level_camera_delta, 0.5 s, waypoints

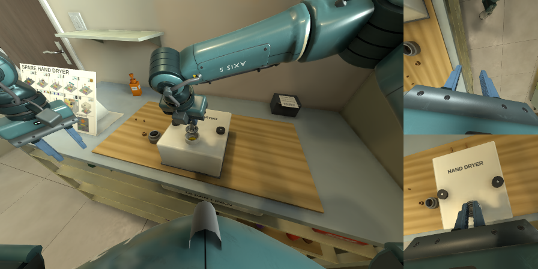R -32 264 348, 13 87 48, 96 0 -27, 11. L -354 277 237, -1 100 1, -61 0 -79, 43. Base. Head 1 43. Camera 484, 0 68 73, 100 0 0

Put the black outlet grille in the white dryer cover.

R498514499500500500496 L500500500 B500500500
